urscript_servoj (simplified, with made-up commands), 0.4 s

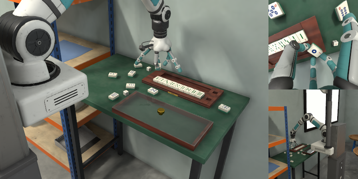R joints -3 49 86 0 39 -16, 691 34 74, 10 1 -100, 94 33 9, 40, tips 0 -28 146, 107 -35 134, 17 23 146, -16 21 146, -107 -35 134. Torso joints 697. Base. Camera -209 -632 612, 63 58 -52, 68 -73 1
servoj([-0.0523, 0.8596, 1.4986, 0.0045, 0.6844, -0.2844])
rq_move(191)
set_thumb([0.000, -0.028, 0.146])
set_index([0.107, -0.035, 0.134])
set_middle([0.017, 0.023, 0.146])
set_ring([-0.016, 0.021, 0.146])
set_little([-0.107, -0.035, 0.134])
set_torso([0.697])
set_base([0.000, 0.000, 0.0000])

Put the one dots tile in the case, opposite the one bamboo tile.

servoj([-0.0019, 0.9238, 1.4274, 0.0142, 0.6704, 0.1380])
rq_move(195)
set_thumb([0.000, -0.026, 0.145])
set_middle([0.017, 0.022, 0.146])
set_ring([-0.016, 0.022, 0.146])
set_base([0.000, 0.000, -0.0001])
